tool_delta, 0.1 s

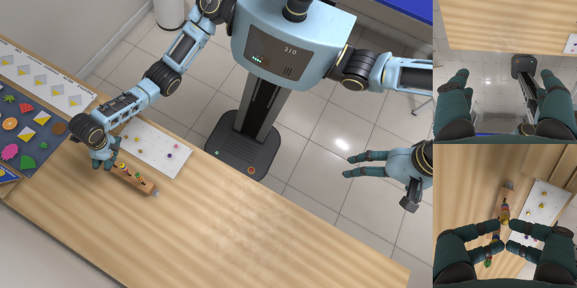R -303 906 309, 0 100 0, 19 0 98, 10, tips 19 -13 109, 19 13 109, -19 9 107, -19 -8 108. L 387 560 148, 0 100 0, -89 0 46, 112, tips 19 66 131, 19 -66 131, -19 -66 131, -19 66 131. Base. Camera 1078, 6 93 37, 100 -6 0

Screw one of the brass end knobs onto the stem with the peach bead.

R502508501500500452510t500495500i500505500m500508501r500491501 L500500500
